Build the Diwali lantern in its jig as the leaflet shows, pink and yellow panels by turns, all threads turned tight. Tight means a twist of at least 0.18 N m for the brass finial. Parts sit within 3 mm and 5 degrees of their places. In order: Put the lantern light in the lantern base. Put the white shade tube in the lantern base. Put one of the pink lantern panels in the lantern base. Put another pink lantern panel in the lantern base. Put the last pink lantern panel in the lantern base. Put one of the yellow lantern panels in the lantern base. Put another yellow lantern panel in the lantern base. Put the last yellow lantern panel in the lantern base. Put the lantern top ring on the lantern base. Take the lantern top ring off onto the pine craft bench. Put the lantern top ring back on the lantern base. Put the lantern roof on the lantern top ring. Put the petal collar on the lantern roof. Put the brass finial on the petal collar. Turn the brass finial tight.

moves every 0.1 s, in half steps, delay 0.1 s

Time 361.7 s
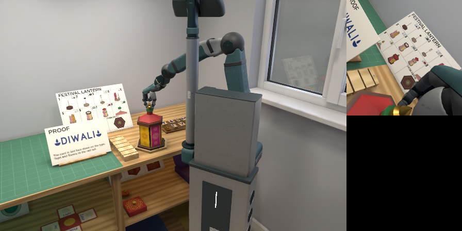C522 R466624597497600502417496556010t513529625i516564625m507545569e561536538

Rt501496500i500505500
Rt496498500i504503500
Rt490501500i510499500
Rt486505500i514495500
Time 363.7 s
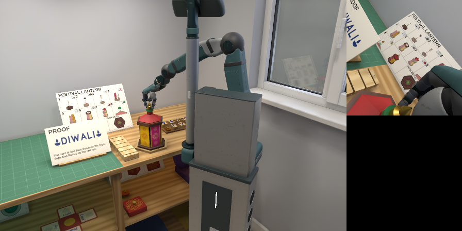C522 R466624597497600502417496556011t514529624i516565625m507545569e561536538

Rt498497500i502504500
Rt493499500i508501500
Rt487504500i513497500
Rt486507500i513493500
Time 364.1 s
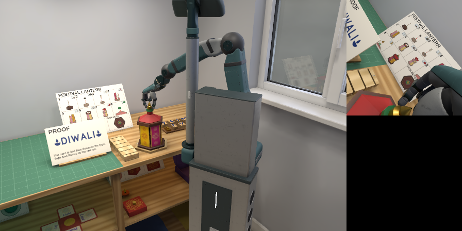C522 R466624597497600502417496556015t508526625i523568625m507545569e561536538

Rt491508500i508492500
Rt500510499i500491499
Rt508512498i495489497
Rt510512498i494489497
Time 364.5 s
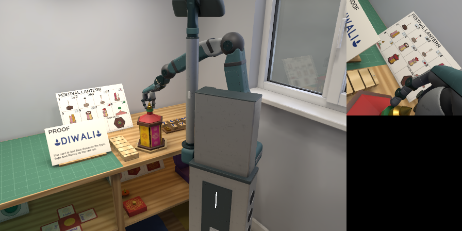C522 R466624597497600502417496556002t500535624i529559625m507545569e561536538

Rt510507500i495492498
Rt510506499
Rt511507499i495493497
Rt511507498i494493497
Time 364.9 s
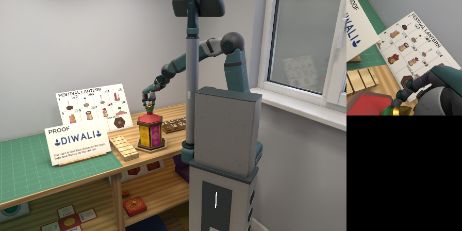C522 R466624597497600502417496556002t503534624i527559625m507545569e561536538

Rt512508497i494493496
Rt512509497i494492496
Rt512510496i495491496
Rt511511497i496490497
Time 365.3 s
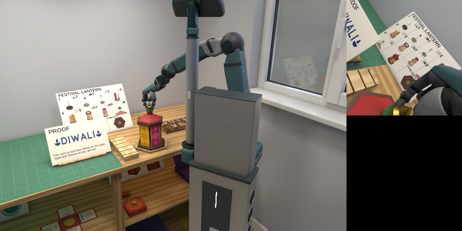C522 R466624597497600502417496556008t508530624i520563625m507545569e561536538

Ri497490497
Rt503499500i497502500
Rt502496500i499505500
Rt500496500i501505500
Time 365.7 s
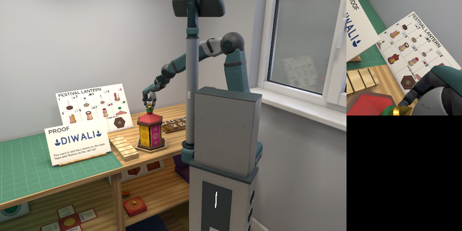C522 R466624597497600502417496555011t514528624i515565625m507545569e561536538

Rt495498500i506503500
Rt489502500i511499500
Rt485506500i513494500
Rt488508500i510492500
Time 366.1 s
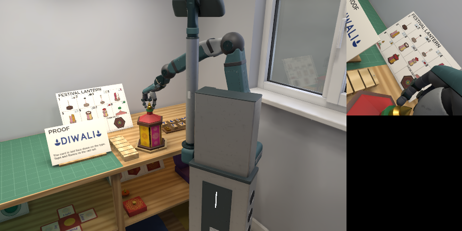C522 R466624597497600502417496556015t507527625i524568625m507545569e561536538

Rt496509499i503492499
Rt505511499i497490498
Rt510512498i494488497
Rt511507500i495492498
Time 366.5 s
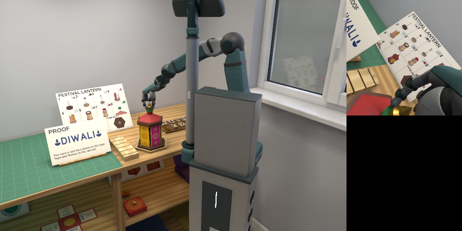C522 R466624597497600502417496556001t501536624i528558625m507545569e561536538

Rt510506499
Rt510507499i495493497
Rt511507498i495493497
Rt512508497i494493496
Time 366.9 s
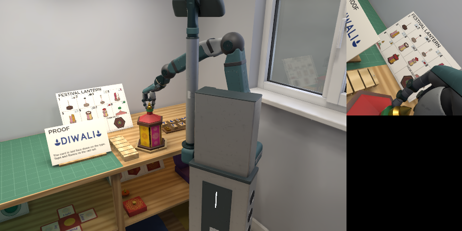C522 R466624597497600502417496556004t503533624i525560625m507545569e561536538

Rt512509497i494492496
Rt512510497i494492497
Rt511511497i495491497
Rt510512497
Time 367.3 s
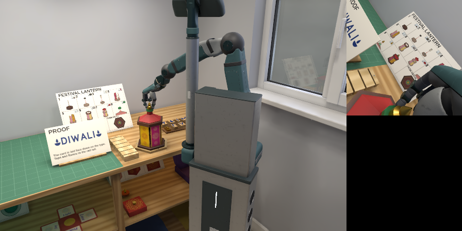C522 R466624597497600502417496556009t509530624i519563625m507545569e561536538

Rt505500500i497501500
Rt503497500i499504500
Rt501496499i499505500
Rt497497499i503503499
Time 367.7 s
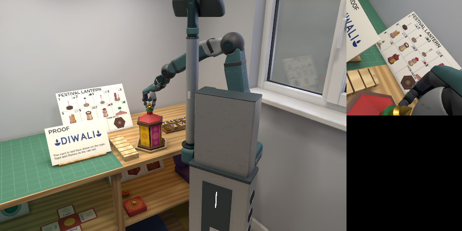C522 R466624597497600502417496556013t515528625i515566625m507545569e561536538

Rt491500500i509500500
Rt486504500i513496500
Rt487507500i513493500
Rt493508500i507493500
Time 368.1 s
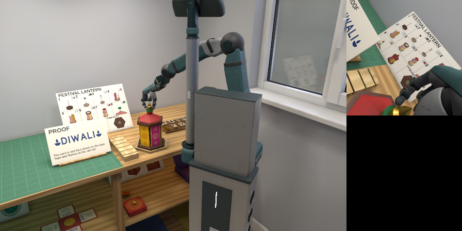C522 R466624597497600502417496556011t502529624i528565625m507545569e561536538

Rt501510500i499491499
Rt508512499i494489497
Rt509511498i493489496
Rt510507499i495493498
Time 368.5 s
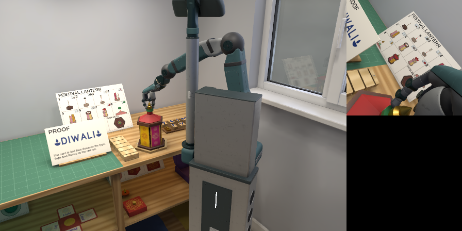C522 R466624597497600502417496556001t501536624i528558625m507545569e561536538

Rt510506499
Rt511507498i496493497
Rt511507498i495493497
Rt512508497i494493496
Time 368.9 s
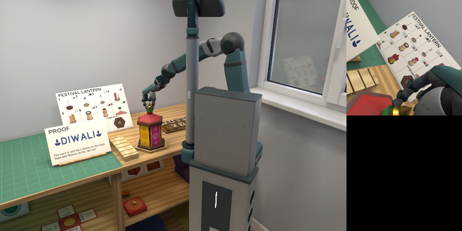C522 R466624597497600502417496556004t504533624i526560625m507545569e561536538

Rt512509497i494492497
Rt512510497i495491497
Ri496490497
Rt509512497
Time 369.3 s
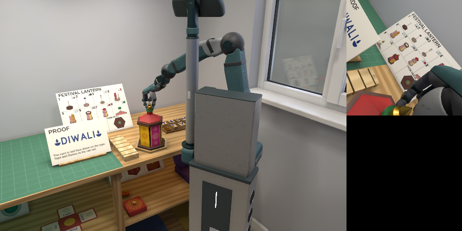C522 R466624597497600502417496556009t511530624i519563625m507545569e561536538

Rt503498500i497503500
Rt502496500i499506500
Rt499496500i501505500
Rt493498500i506502500
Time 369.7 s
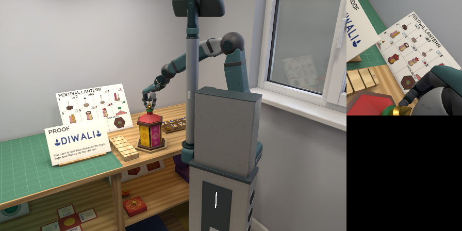C522 R466624597497600502417496556014t515527624i515567625m507545569e561536538

Rt487502500i511497500
Rt485507500i513494500
Rt490508499i510493499
Rt499510499i503492499
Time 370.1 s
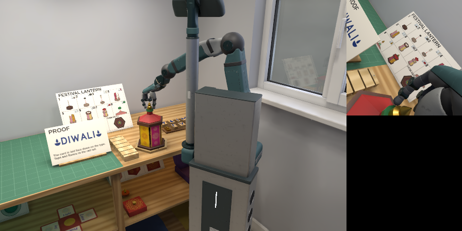C522 R466624597497600502417496556011t501529625i528565625m507545569e561536538

Rt506511499i496489498
Rt509512499i493488497
Rt510507500i495492498
Rt510507499
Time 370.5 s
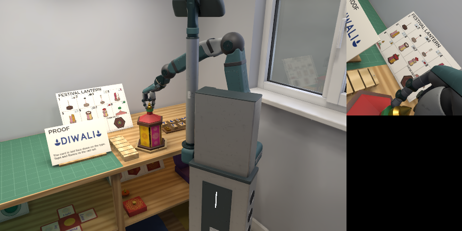C522 R466624597497600502417496556001t501535624i528558625m507545569e561536538

Rt511507498i496493497
Rt511507498i494493497
Rt511508497i493493496
Rt512509497i494492496
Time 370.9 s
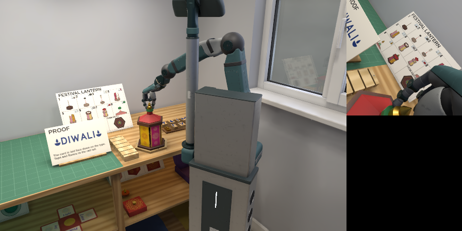C522 R466624597497600502417496556005t504533624i525561625m507545569e561536538

Rt512510497i495491497
Rt512511497i496490497
Ri497490497
Rt504499500i497502500
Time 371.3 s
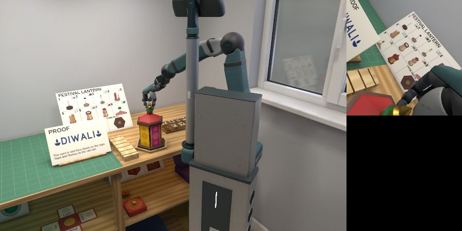C522 R466624597497600502417496556009t512530624i517564625m507545569e561536538

Rt502496500i499505500
hold
Rt496498500i504503500
Rt489501500i509499500
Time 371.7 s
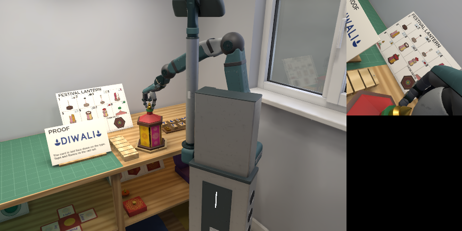C522 R466624597497600502417496556015t515526625i516568625m507545569e561536538

Rt485505500i513495500
Rt487507499i512493499
Rt495508499i506492499
Rt503510499i498490498
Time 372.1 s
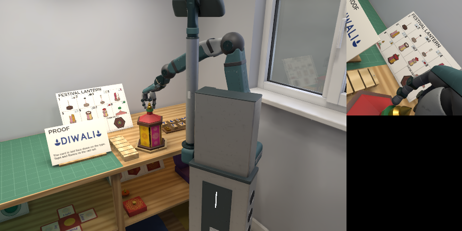C522 R466624597497600502417496556008t499531624i530563625m507545569e561536538

Rt509512499i494488498
Rt511508500i494491498
Ri495493498
Rt510507499i495493497
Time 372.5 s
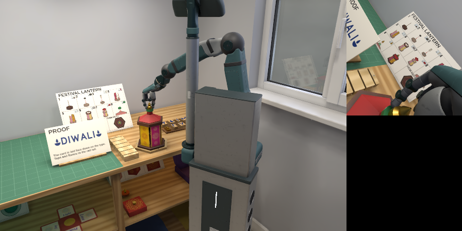C522 R466623597497600502417496556002t503534625i527558625m507545569e561536538

Rt511507498i495493497
Rt511508497i494493496
Rt512509497i494492496
Rt512510497i494492497
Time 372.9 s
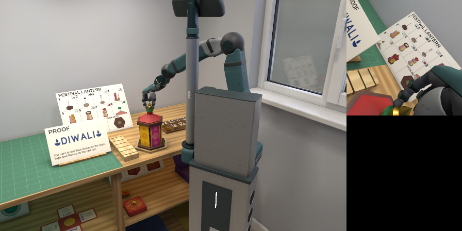C522 R466624597497600502417496556006t506532624i523561625m507545569e561536538

Rt511511497i495491497
Rt510512497i496490497
Rt505500500i497501500
Rt503497500i498503500
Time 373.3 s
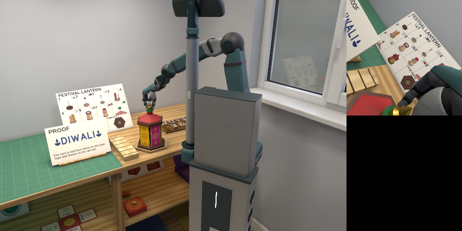C522 R466624597497600502417496556010t513529625i516564625m507545569e561536538

Rt501496499i499505500
Rt498497499i502504499
Rt492499500i508501500
Rt487504500i513497500
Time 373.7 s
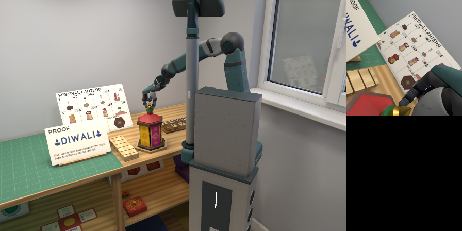C522 R466624597497600502417496556016t514526624i516569625m507545569e561536538

Rt486507500i513493500
Rt491508500i508492500
Rt500509500i501491499
Rt507512499i495489498
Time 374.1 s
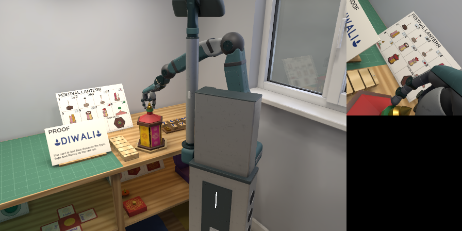C522 R466624597497600502417496556006t499532624i531562625m507545569e561536538

Rt510512498i494489496
Rt510507499i495492497
R500500500t510506499i495493497
Rt511507498i495493497
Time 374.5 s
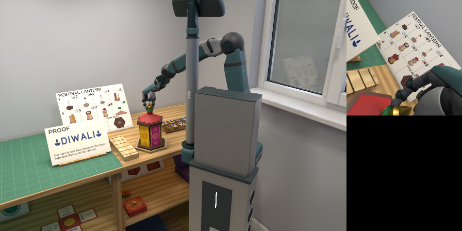C522 R466624597497600502417496556002t502534624i527559625m507545569e561536538

Rt511507498i494493497
Rt512508498i494493497
Rt512509497i494492496
Rt512510497i495491497
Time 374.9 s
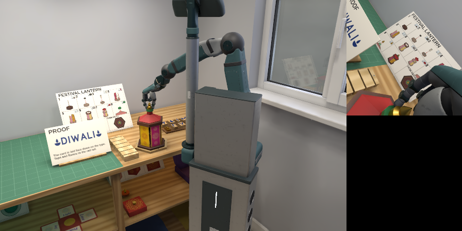C522 R466624597497600502417496556008t507531624i521562625m507545569e561536538

Ri496490497
Rt509512496i497490497
Rt503499500i497502500
Rt502496500i499505500
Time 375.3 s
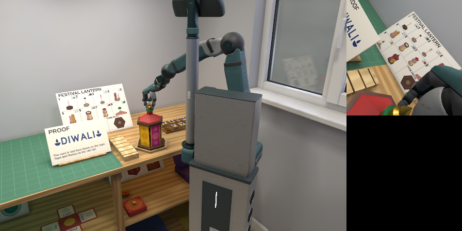C522 R466624597497600502417496556010t514529624i516564625m507545569e561536538

Rt500496500i501505500
Rt495498500i505503500
Rt489502500i511498500
Rt485506500i513494500
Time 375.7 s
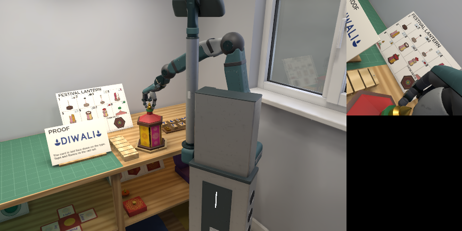C522 R466624597497600502417496556016t512526624i518569625m507545569e561536538

Rt489508499i511492499
Rt496509499i503492499
Rt505511499i497490498
Rt509512499i494489497
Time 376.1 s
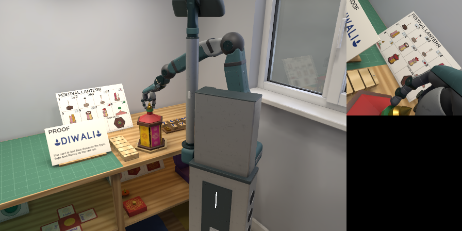C522 R466624597497600502417496556002t500535624i529559625m507545569e561536538

Rt510507500i495492498
Rt510507499
Ri495493497
Rt510507498i494493497
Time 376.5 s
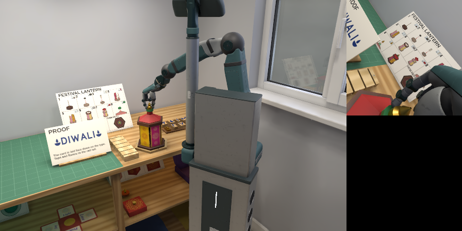C522 R466624597497600502417496556002t503534624i527559625m507545569e561536538

Rt512507498i494493497
Rt512508497i494492496
Rt512510497i494491497
Rt511511497
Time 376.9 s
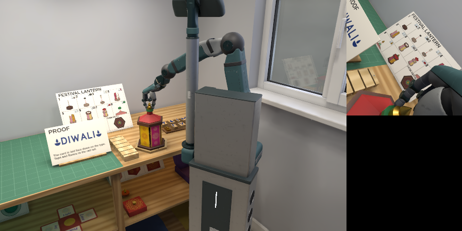C522 R466624597497600502417496556008t508531624i521562625m507545569e561536538

Rt510512497i497490497
Rt504500500i497501500
Rt503497499i498504499
Rt501496499i499505499
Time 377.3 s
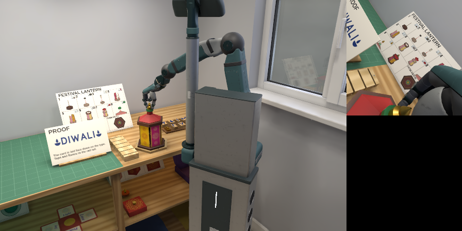C522 R466624597497600502417496556011t514529625i515565626m507545569e561536538

Rt497497500i503504500
Rt491500500i509500500
Rt486504500i513496500
Rt487507500i513493500
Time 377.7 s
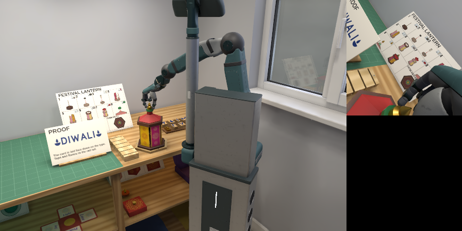C522 R466624597497600502417496556015t509526624i521568625m507545569e561536538

Rt493508500i507492500
Rt502510500i500491499
Rt508512498i494488497
Rt509511498i493489497
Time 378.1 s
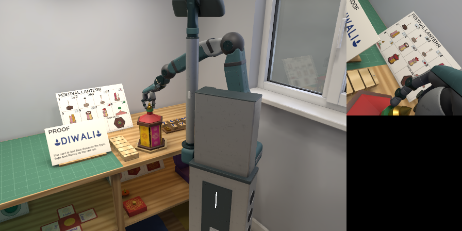C522 R466624597497600502417496556001t501535624i529558625m507545569e561536538

R500500500t510507499i495493498
Ri495493497
Rt511507499i495493497
Rt511507498i494493497
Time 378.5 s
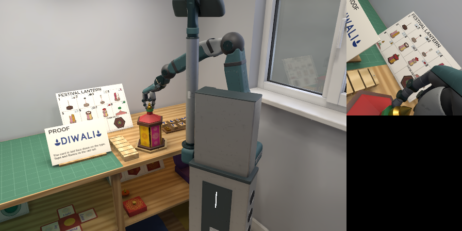C522 R466624597497600502417496556003t503534624i526559625m507545569e561536538

Rt512508497
Rt512509497i494492497
Rt512511497
Ri496490496
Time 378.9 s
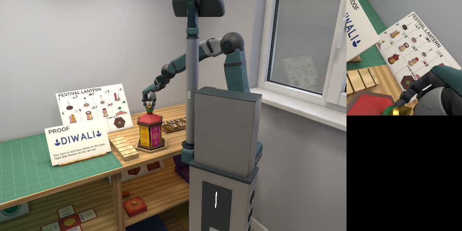C522 R466624597497600502417496556009t509530624i520563625m507545569e561536538

Rt509512496
Rt503498499i497503499
Rt502495499i499505500
Rt499496500i501505500
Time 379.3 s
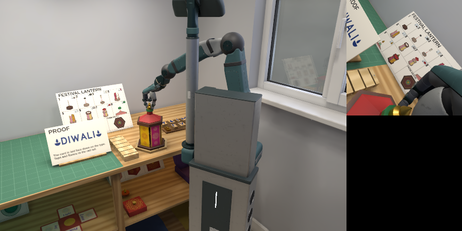C522 R466624597497600502417496556012t515528624i515565625m507545569e561536538

Rt494499500i507502500
Rt488503500i512498500
Rt485507500i513494500
Rt489508500i509493500
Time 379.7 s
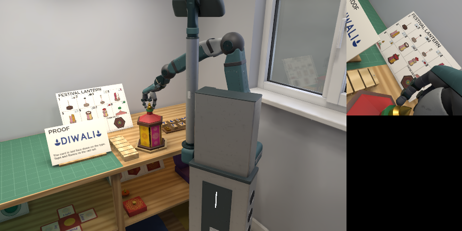C522 R466624597497600502417496556012t504528624i527566625m507545569e561536538

Rt498509500i502491499
Rt506511499i496489498
Rt510512499i494488497
Rt510507499i495492498
